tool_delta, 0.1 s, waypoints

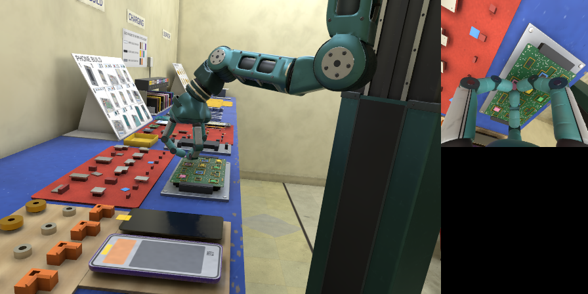R -63 223 718, -1 100 1, 100 1 -3, 10, tips 0 -13 136, 11 7 136, -12 7 136. Base. Camera 262, 2 25 97, 100 -9 0

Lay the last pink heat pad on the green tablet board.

R494506502498500501496t500501499i498499499m502499499 B500500500
